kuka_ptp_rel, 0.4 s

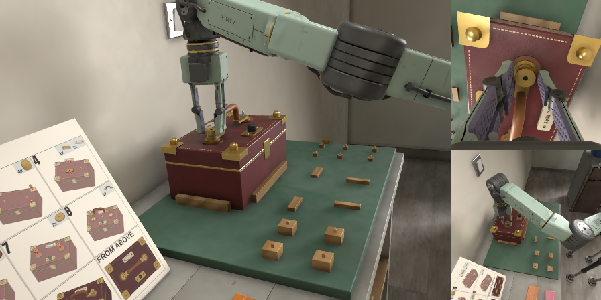R joints -54 109 80 74 75 104 54, 787 143 982, 0 0 -100, 98 21 0, 31. Torso joints 592. Camera 333 851 1223, 48 -81 -34, -87 -48 -8

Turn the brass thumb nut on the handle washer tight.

PTP_REL {A1 -0.05, A2 0.47, A3 0.68, A4 -0.09, A5 -0.61, A6 -0.38, A7 -9.95}
GRIP(17.3)
